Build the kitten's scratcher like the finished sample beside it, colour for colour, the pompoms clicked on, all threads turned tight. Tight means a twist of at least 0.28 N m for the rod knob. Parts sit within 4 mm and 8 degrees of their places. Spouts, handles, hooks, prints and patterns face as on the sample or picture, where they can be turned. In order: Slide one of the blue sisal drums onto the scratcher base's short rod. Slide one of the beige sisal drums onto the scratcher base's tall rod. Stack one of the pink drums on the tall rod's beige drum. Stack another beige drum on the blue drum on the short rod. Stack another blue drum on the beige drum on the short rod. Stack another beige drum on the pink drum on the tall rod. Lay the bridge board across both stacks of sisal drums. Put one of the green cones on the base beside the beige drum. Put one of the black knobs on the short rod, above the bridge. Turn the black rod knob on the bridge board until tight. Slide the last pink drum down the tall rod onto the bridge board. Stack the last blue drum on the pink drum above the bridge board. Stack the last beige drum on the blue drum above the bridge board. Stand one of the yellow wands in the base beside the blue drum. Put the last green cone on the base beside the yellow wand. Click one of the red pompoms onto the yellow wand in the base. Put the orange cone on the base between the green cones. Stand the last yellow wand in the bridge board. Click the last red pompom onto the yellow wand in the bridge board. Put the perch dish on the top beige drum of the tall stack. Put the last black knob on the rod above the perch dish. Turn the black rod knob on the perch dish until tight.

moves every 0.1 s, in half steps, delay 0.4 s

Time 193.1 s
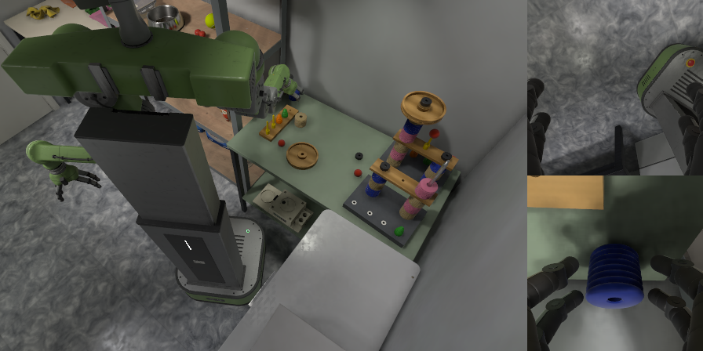C557 R524790566529585543417500555066t519459646i518541647m482541646r482459646e490706469 L299774416500600500591500541126t518574647i518426647m482426647r482574647e374723423

hold
R503498497
hold
R501498496
R501498496
hold
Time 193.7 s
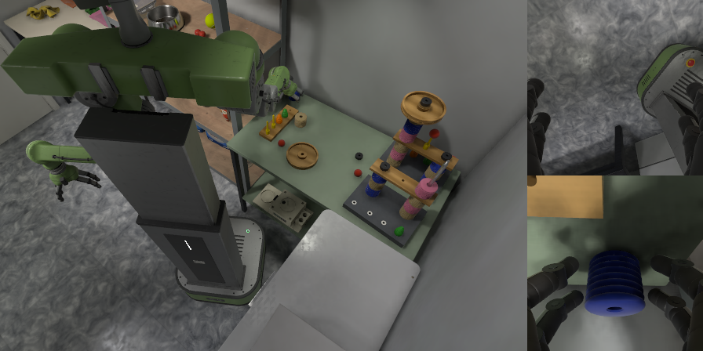C557 R524791566529585544417500555066t519459646i518541647m482541646r482459646e490705470 L299774416500600500591500541126t518574647i518426647m482426647r482574647e374723423

hold
R500500500t500505500i500495500m500495500r500505500
Rt500511500i500489500m500489500r500511500
R500500497t500512500i500488500m500488500r500512500
Rt500501500i500498500m500498500r500502500
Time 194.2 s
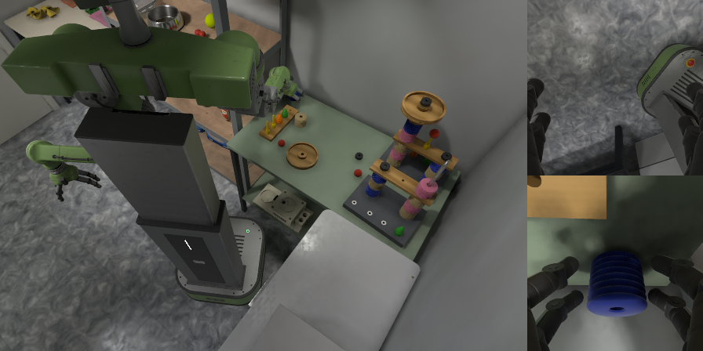C557 R524791565529585543417500555066t519459646i518541647m482541646r482459646e490705469 L299774416500600500591500541126t518574647i518426647m482426647r482574647e374723423

Rt500500499i500497499m500493499r500507499
Rt500503498i500492497m500487497r500513497
Rt500507498i500489497m500485497r500515497
R501494498t500505499
R504474495500502500500i500497499
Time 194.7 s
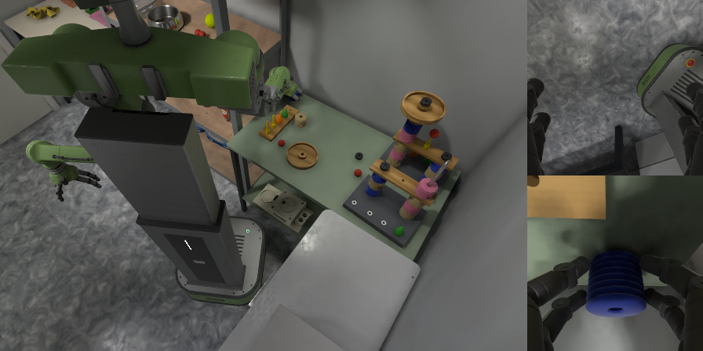C557 R524791565529585544416500555045t519470647i518531647m482536647r482464647e490705470 L299774416500600500591500541126t518574647i518426647m482426647r482574647e374723423

R510454485i500499500
R525444458500506500500
R537444432500508500500
R549446415500510500500
R554448412500510500500
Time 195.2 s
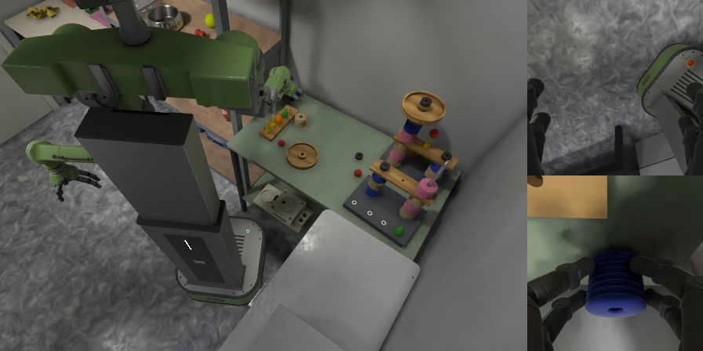C557 R524789565529585543417500555031t519474644i518522644m482535646r482465646e490706468 L299774416500600500591500541126t518574647i518426647m482426647r482574647e374723423

R555450411500510500500
R554450412500510500500
R555450411498512499500
R555450411498512499500
R555448411498512499500
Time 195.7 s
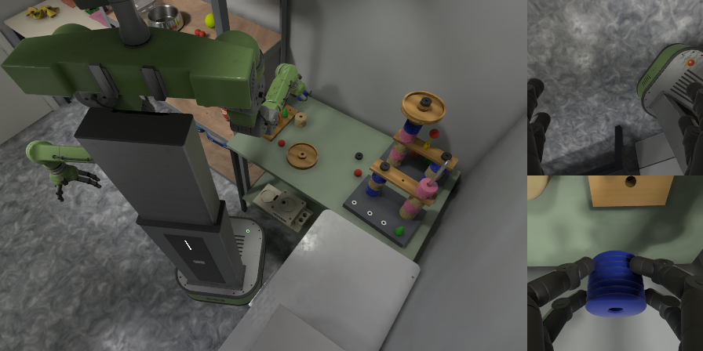C557 R534776549531585541421500561031t519474644i518521644m482535646r482465646e489716450 L299774415500600500591500541126t518574647i518426647m482426647r482574647e374723423

R555448411500510500500
R555448411500510500500
R554448409498512499500
R554446409498512499500
R553448411498512499500
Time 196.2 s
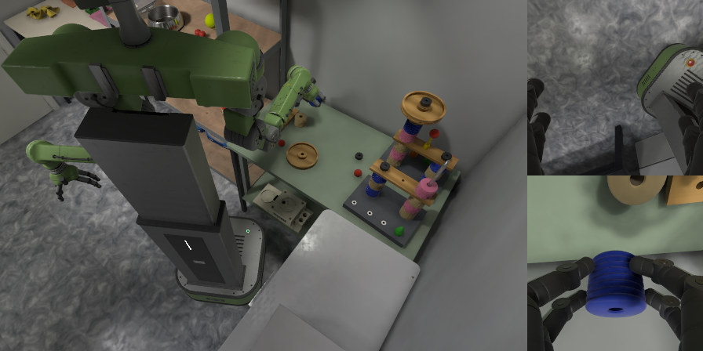C557 R547763526535586538426500568031t519474644i518521644m482535646r482465646e489720435 L299774416500600500591500541126t518574647i518426647m482426647r482574647e375723423

R554448412498510499500
R554446412498510499500
R555446411500512500500
R554446409500512500500
R555446411498512499500
